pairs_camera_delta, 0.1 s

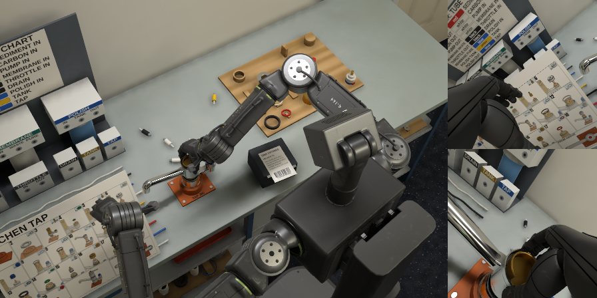R -104 45 1720, -10 62 78, -60 -66 45, 47, tips 12 9 105, 17 68 105, 3 69 105, -11 63 102, -23 63 92. L -267 178 1434, 0 55 83, 65 64 -42, 81, tips 13 10 103, 18 -89 104, 3 -90 105, -11 -90 102, -24 -88 86. Base. Camera 1597, 1 -55 -83

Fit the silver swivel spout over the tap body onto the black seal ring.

R: position x=+1 y=+4 z=+6 rotation rx=-0.1 ry=-0.1 rz=+0.1 grip=-15 thumb thumb_x=+2 thumb_y=+43 thumb_z=-15 index index_x=+0 index_y=-26 index_z=-7 middle middle_x=+1 middle_y=-17 middle_z=-4 ring ring_x=+1 ring_y=-5 ring_z=-1 little little_x=+0 little_y=+0 little_z=+0 | L: position x=+0 y=+0 z=+0 | base forward=+0 left=+0 turn_left=+0.0
